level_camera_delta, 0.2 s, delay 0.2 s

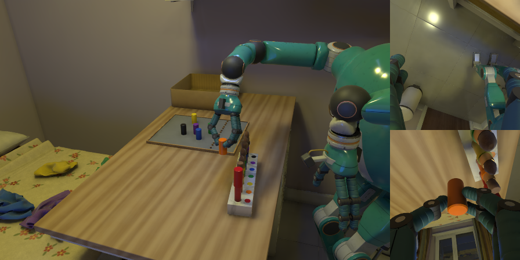R 66 450 834, -18 90 -39, 83 -8 -56, 16, tips 0 -16 145, 12 17 146, -12 17 147. L 290 456 544, 0 100 0, -8 0 100, 126, tips 0 75 145, 12 -74 147, -12 -74 147. Camera 1411, -2 44 90, 100 4 0

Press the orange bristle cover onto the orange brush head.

R544485436499478497485t500524488i500480492m500478491 L500500500
